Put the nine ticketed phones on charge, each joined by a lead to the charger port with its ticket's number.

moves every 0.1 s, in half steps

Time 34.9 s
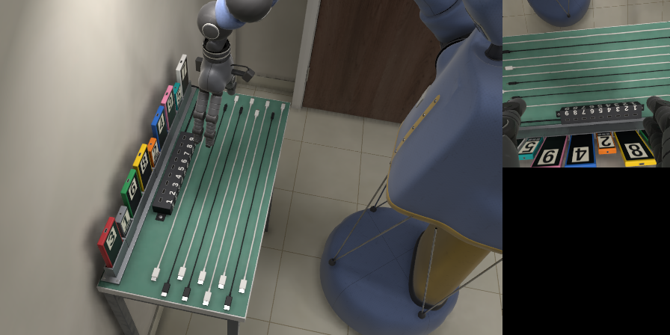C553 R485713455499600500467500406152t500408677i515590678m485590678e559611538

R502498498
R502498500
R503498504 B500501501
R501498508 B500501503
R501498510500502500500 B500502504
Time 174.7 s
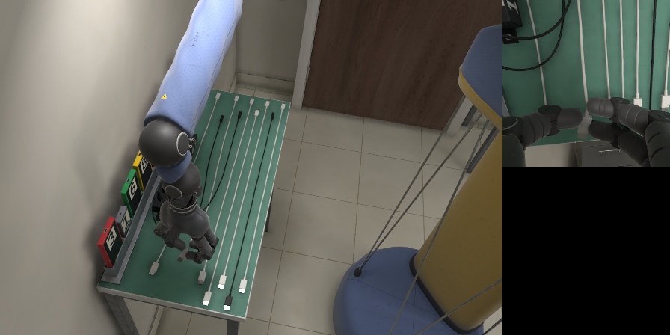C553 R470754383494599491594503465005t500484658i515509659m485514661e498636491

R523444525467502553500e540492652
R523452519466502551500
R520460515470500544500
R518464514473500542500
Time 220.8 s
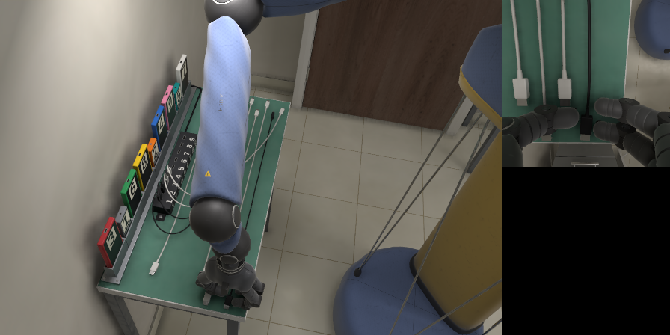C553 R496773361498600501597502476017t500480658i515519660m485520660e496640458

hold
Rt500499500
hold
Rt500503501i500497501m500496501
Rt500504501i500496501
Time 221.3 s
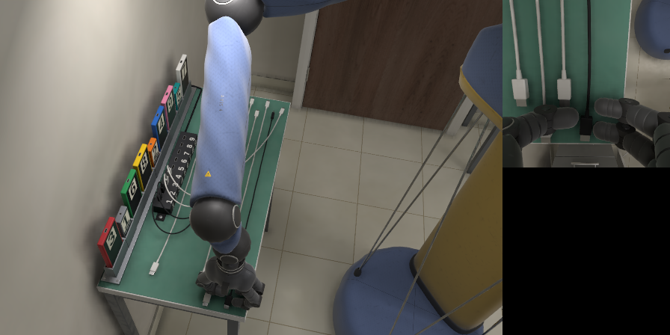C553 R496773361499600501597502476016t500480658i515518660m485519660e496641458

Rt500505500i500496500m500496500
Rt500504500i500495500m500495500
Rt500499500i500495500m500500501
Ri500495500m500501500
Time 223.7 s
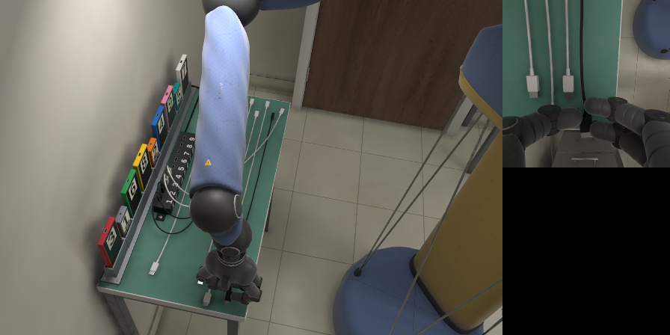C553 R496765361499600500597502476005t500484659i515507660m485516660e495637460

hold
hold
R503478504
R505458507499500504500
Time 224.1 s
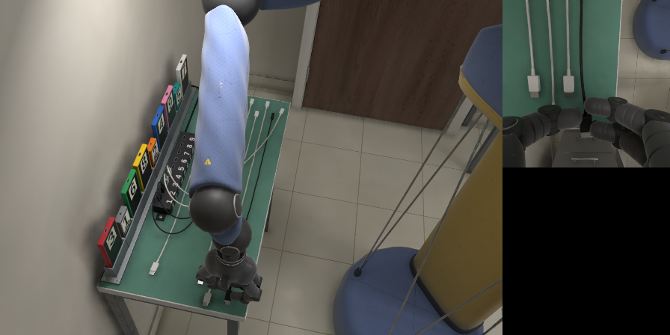C553 R496763362499600501597501476005t500484659i515507660m485516660e495636460

R508442515488500518500
R517438524476500533500
R520434530464500549500i500497498m500497499e504484625
R524440527461500554500t500504498i500496498e513498627
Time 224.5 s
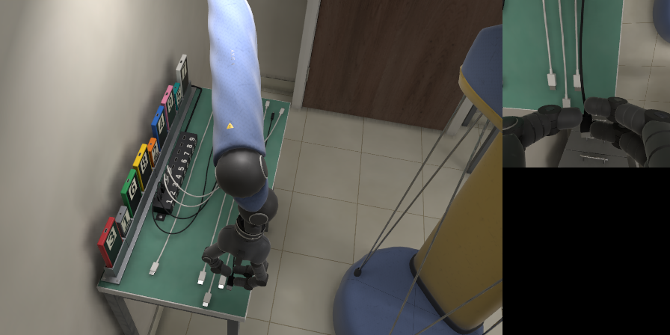C553 R498751366478596486595518474005t500484659i515507660m485516660e494631477

R521454521468500545500m500496499e518508605
R514470514478500531500t500505498e521522584
R509478507483500524500t500506497i500495497m500495498e524530577
R509480507483498522500e531532581
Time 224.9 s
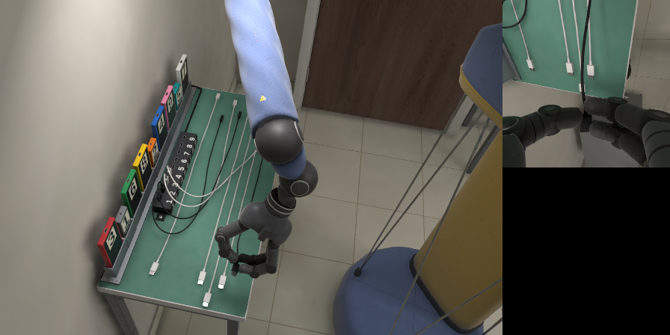C553 R500743369454584470588537469005t500484659i515507660m485515660e498635494

R511478507483498522500i500494497e526518577
R508480513478506517500
R501480520469522506500
R493486525461538493500
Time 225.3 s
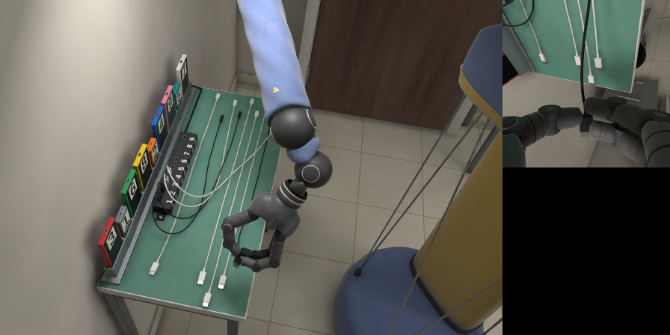C553 R501739372444573462581540458004t500484659i515506660m485515660e503638507

R485490526457546483500e528512563
R481494523456550475500m500495497e532518558
R481496523456550472500e534518556
R483496524456550472500
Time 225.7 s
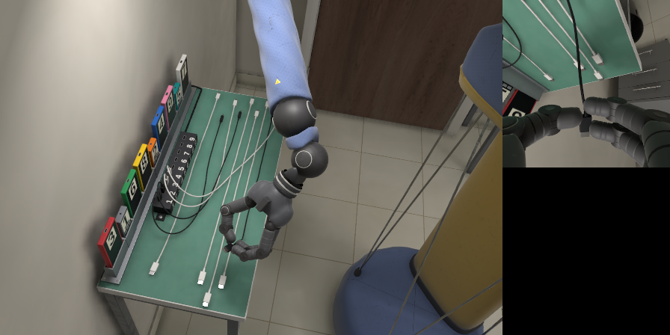C553 R497738377442571461564510424004t500484659i515506660m485515660e509642519

R485496524458550473500m500495498
R485496522458550471500
R483496524458552471500
R481496525458550473500e532514544
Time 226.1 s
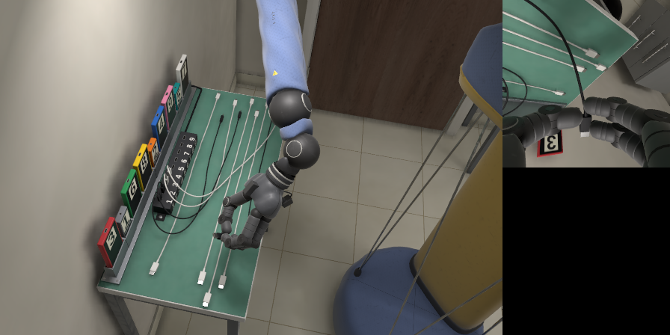C553 R493738382441571461531474408004t500484659i515506660m485515660e517647528

R481496527456550473500e532510542
R478494529455550478500e532508544
R478496533453552480500e536512544
R478496535454552484500e537516539
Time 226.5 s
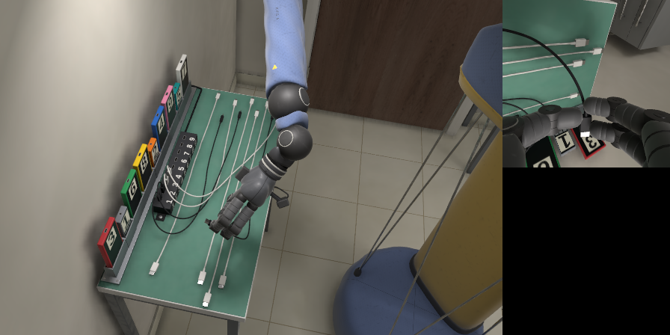C553 R488737389439568460490443418004t500484659i515506660m485515660e523649536

R478496535452550486500e537518533
R476496535452552486500e534520530
R474496536452552486500e531522524
R476496533452552484500e529522518
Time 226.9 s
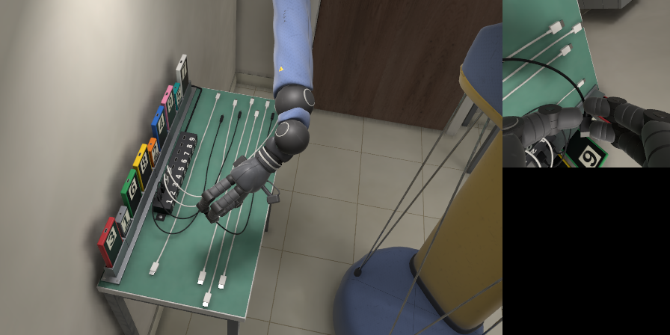C553 R483737396431562462458423452004t500484659i515506660m485515660e530653542

R476494533452552486500
R476496533454552486500t500507496
R476496533454552484500
R477498541450550486500
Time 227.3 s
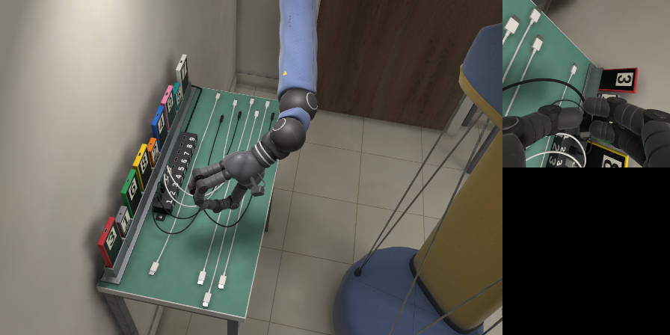C553 R477736404425558468439421499004t500484659i515506660m485515660e536658545

R479502555447546493500e534514526
R483508571443542499500e538510531
R482510577442540502500e542512531
R482512579440540502500e544518527
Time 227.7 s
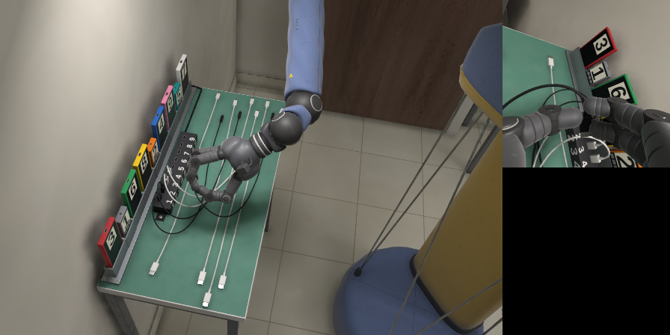C553 R473738417418549471443433548004t500484659i515506660m485515660e544661550

R482512577440542502500e541522521
R484512575442542502500e536524513
R484510575442542504500e536526509
R482510575440540504500e533526506
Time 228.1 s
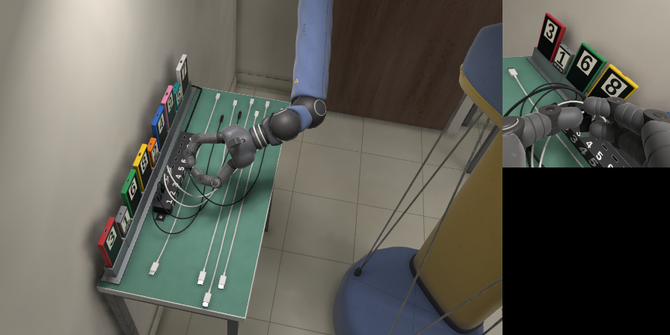C553 R468740434410537478463463585004t500484659i515506660m485515660e551665554

R484512575440540502500e531524504
R480514565448542503500e527540488
R476518546463544507500e527570456
R471526524475546511500e532604423
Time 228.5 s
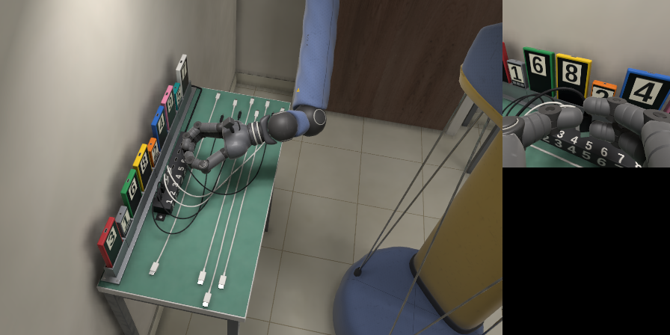C553 R463743448405529492491497600004t500484659i515506660m485515660e557673552

R467534510488548514500
R470532500495544511500e537622382
R475526495497538508500e558616387
R484520498499530506500e568598406
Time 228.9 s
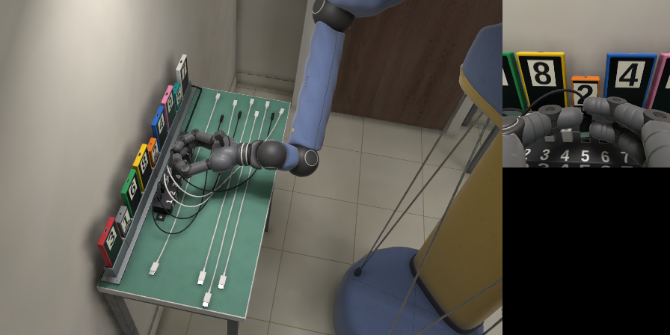C553 R456750450404522519520506598004t500484659i515506660m485515660e565696532

R492514501499522506500e553568430
R496506501501512504500e529538458
hold
hold
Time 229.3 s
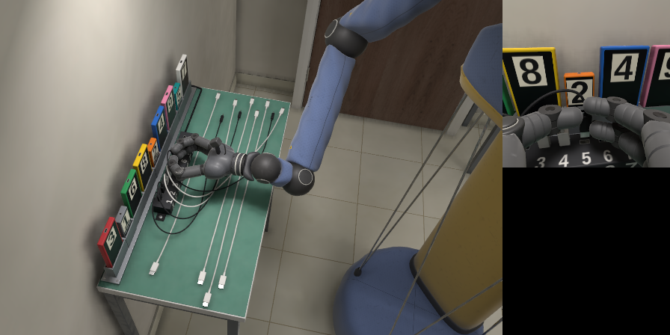C553 R455752451406519528530507595004t500484659i515506660m485515660e573705522

hold
hold
hold
hold
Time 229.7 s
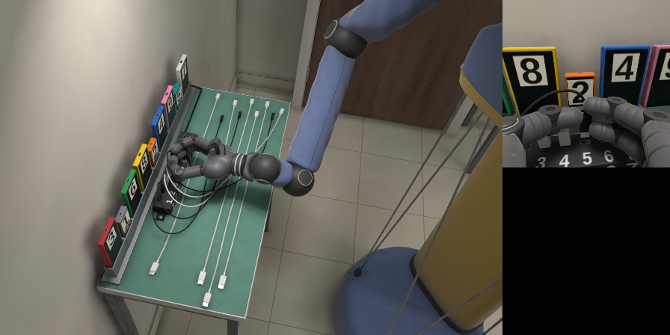C553 R455752451406519528530507595004t500484659i515506660m485515660e573705522

hold
hold
hold
hold
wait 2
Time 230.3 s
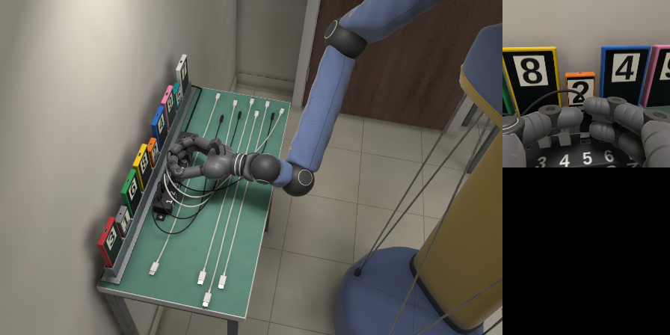C553 R455752450406519528530506595004t500484659i515506660m485515660e573705522

R504502497503500504500e511508492
R504510497507500507500e520516485
R506514497507500507500e524518485
R504508497505500505500e521516489
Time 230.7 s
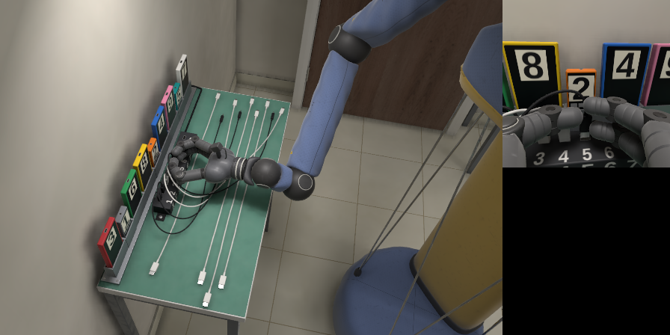C553 R455754450405515529530504595004t500484659i515506660m485515660e576708519

R504504497503500504500e521512491
R504502497e520510495
Re512504498
hold
